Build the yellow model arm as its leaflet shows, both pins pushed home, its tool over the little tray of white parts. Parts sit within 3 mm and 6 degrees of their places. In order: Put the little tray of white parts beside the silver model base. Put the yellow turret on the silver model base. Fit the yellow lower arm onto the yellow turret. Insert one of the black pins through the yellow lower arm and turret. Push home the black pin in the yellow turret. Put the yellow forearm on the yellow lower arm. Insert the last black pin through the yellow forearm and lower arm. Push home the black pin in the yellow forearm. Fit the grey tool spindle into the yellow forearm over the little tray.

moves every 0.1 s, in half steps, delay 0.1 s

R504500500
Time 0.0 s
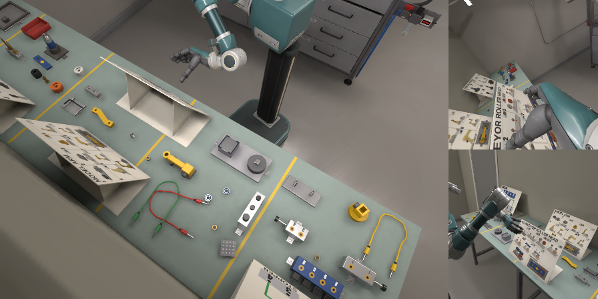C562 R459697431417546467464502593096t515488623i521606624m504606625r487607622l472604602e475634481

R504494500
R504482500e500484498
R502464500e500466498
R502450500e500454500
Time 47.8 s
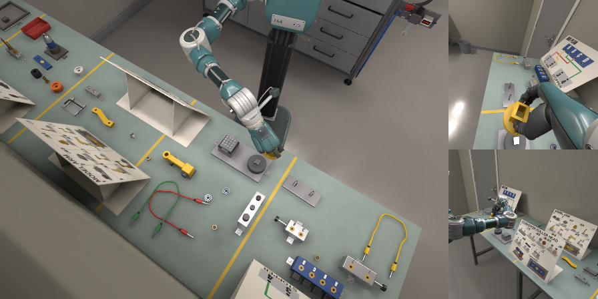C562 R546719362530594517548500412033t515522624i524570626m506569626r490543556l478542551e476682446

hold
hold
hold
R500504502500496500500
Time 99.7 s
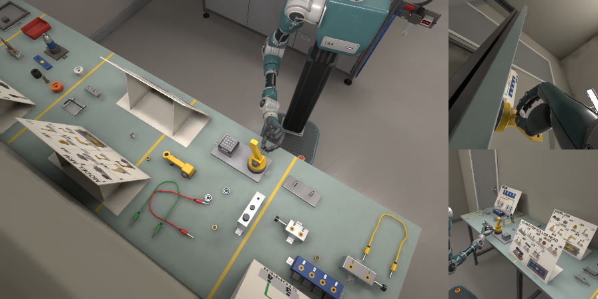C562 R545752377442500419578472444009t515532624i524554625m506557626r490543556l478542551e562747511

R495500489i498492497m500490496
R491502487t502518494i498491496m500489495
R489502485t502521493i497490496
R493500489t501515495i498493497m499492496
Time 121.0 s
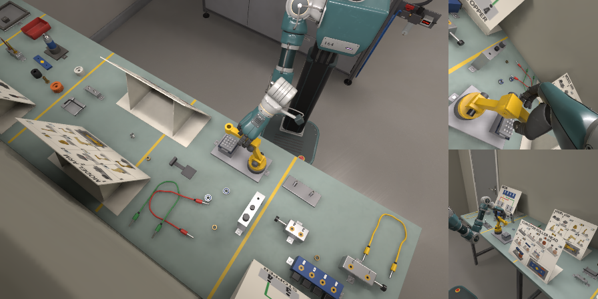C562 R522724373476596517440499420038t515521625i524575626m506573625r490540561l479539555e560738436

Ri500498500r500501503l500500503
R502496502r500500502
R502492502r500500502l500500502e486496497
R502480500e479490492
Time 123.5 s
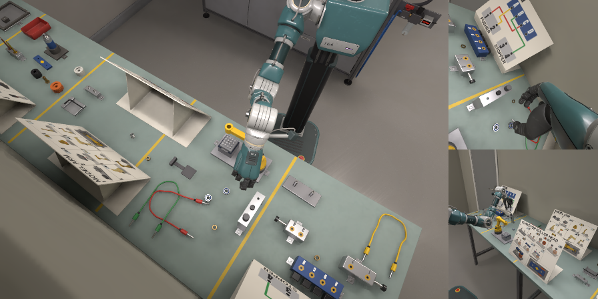C562 R520713329485599507489505401037t515520625i524573626m506573625r490540566l478539560e539711416

R512522441497462490500e477452486
R515526453495464487500
R520530464495464487500
R523536474497464490500
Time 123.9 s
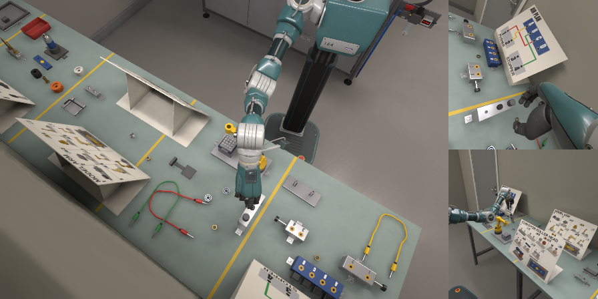C562 R522718317492600502514504401037t515520625i524573626m506573625r490540566l478539560e534701413

R524538482497464492500
R523538490499468492500
R518532498499474492500
R514524501499482494500
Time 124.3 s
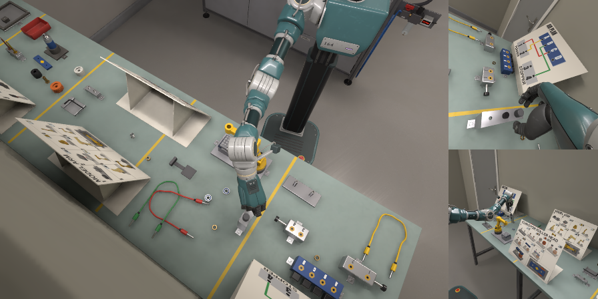C562 R526726313498600501538501407037t515520625i524573626m506573625r490540566l478539560e536697411

R510516503498488496500
R508508503
hold
hold
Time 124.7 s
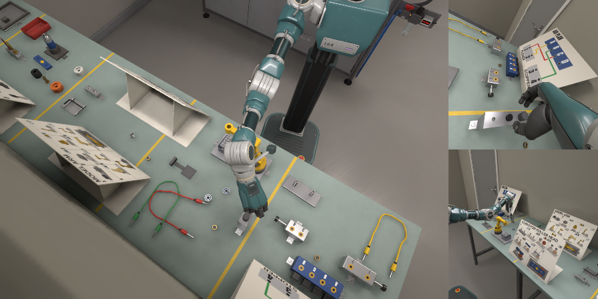C562 R528729313501600500544499410037t515520625i524573626m506573625r490540566l478539560e537697410

hold
hold
hold
R504498504
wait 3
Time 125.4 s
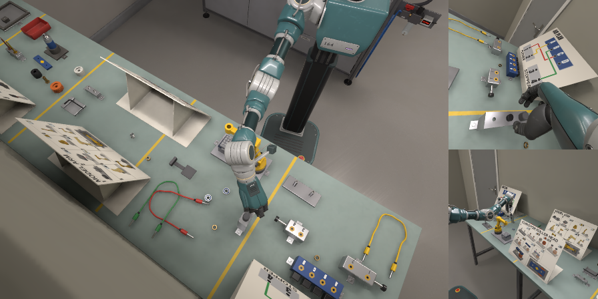C562 R528729313501600500544499410037t515520625i524573626m506573625r490540566l478539560e537697410

R504510504t500501500m500499500
R504524504
R504542504
R504548502500502500500
R504548502
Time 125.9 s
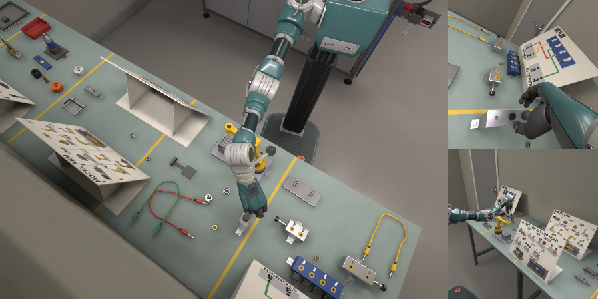C562 R528733314501600500544499410036t515521625i524573626m506572625r490540566l478539560e537699411

R504538502
R504524502
R504514504
hold
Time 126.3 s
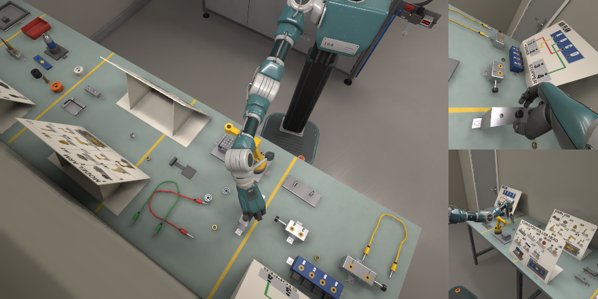C562 R528742314501600500543500410036t515521625i524573626m506572625r490540566l478539560e538702412

hold
R502498502
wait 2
R502498502t500506500i500494500m500495500
R502500502
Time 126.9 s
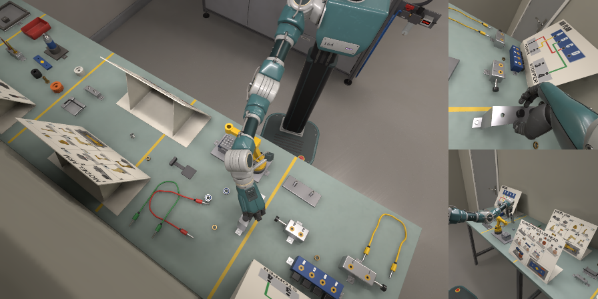C562 R528743314501600500543500410036t515521625i524573626m506572625r490540566l478539560e538702412

Rt500505500i500494500m500495500
R504500502t500505500i500494500m500495500
Rt500505500i500494500m500495500
Rt500505500i500494500m500495500
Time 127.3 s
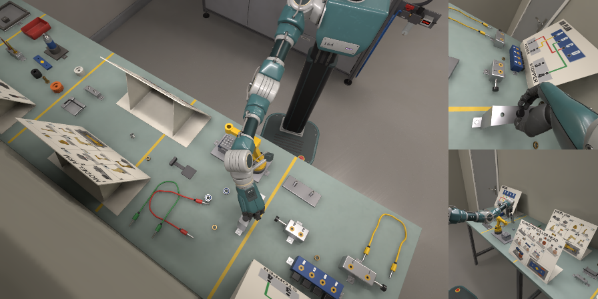C562 R528743314501600500543500410022t515528625i524565626m506566625r490540566l478539560e538702412

Rt500505500i500494500m500495500
Rt500505500i500494500m500495500
Rt500501500i500493500m500497500
Rt500506498i499497498m500497498
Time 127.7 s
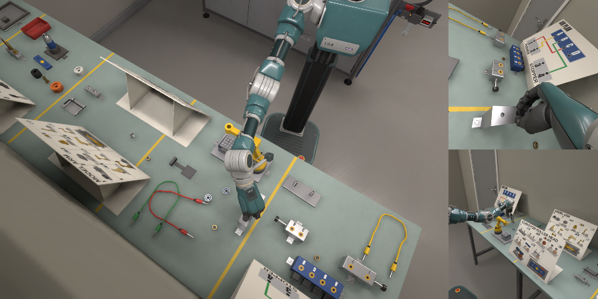C562 R528743314501600500543500410012t515532625i524558626m506560626r490540566l478539560e538702412

Rt501516495i498494497m500493497r500500498l501500498
Rt503525491i498491496m500490495r500500497
Rt503526490i498489496m499489495r500500497l501500497
Ri498488495m499487494r500500497
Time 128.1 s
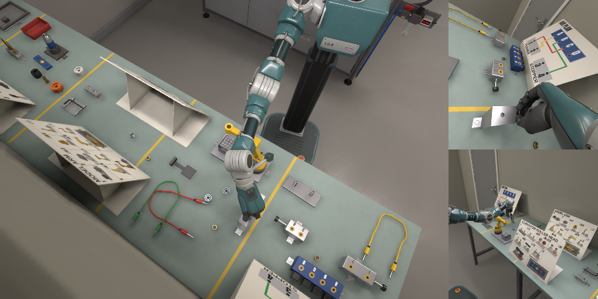C562 R528743314501600500543500410009t515534624i524556625m506560626r490540564l479539558e538702412

Rr500500497l500500498
Rr500500497l500500498
hold
Rr500500497l500501498
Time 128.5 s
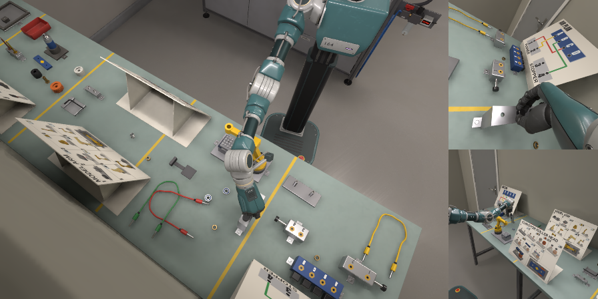C562 R528743314501600500543500410008t515535624i524555625m506559625r490540560l479540555e538702412

hold
R504494502r500501497l500501498
R504490502
R502478502l500501498
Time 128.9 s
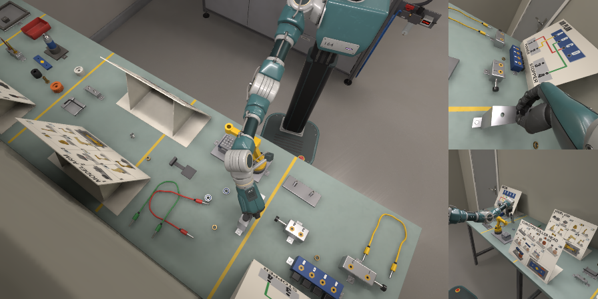C562 R528743314501600500543500410008t515535624i524555625m506559625r490541557l478541553e538702412

R504464502r499501499
R504450504498500502500
R505440507494500503500
R505432509489502505500r500502499
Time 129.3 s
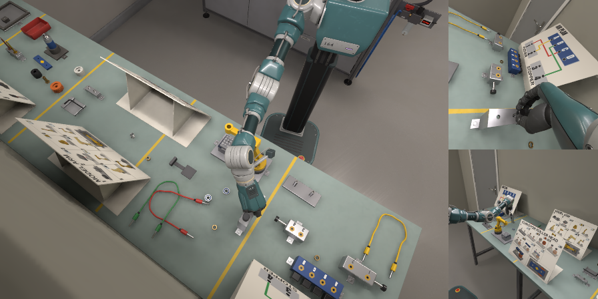C562 R528735314500600499543499410007t515535624i525555625m506559625r490542556l478542551e537701412

R505428513483502506500
R504428517477502510500e482528524
R506428521471502511500e470534537
R512432525467504513500e472540541
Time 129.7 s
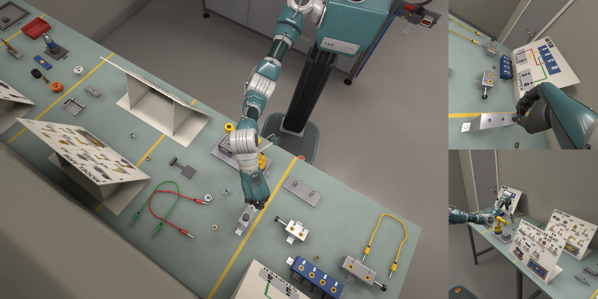C562 R528721315494599485542489410007t515535624i525555625m506559625r490543556l478542551e535705415

R513434529464504515500e482544540
R515438534464502515500
R512438537464502515500
R514444544464504515500
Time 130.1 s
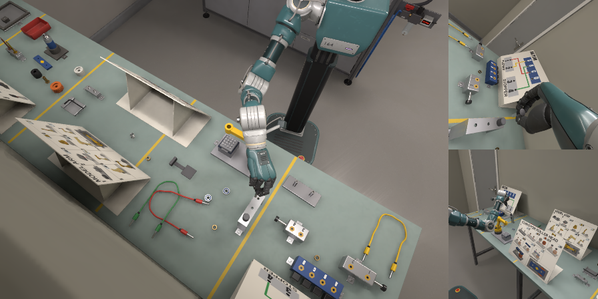C562 R529707320484591462542471414007t515535624i525555625m506559625r490543556l478542551e530714424

R515450550464504515500
R517460554464504515500
R518470558464504515500
R518480564464506515500
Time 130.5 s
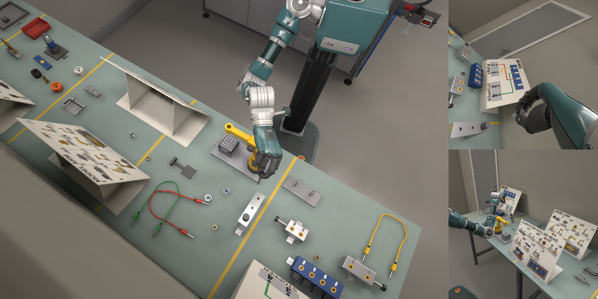C562 R531697330474576441543455422007t515535624i525555625m506559625r490543556l478542551e529724434

R519486570464506515500e520562578
R523494577464506515500e528564587
R524498583464506515500e533562598
R525504591464506517500t504524491e535558610
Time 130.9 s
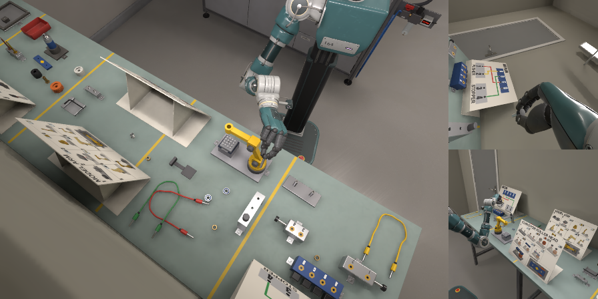C562 R534694344464556425546441434007t515535624i525555625m506559625r490543556l478542551e533736449

R527506597464506517500e544554621
R528514601466508517500
R528520603468508515500
R528534599472508515500
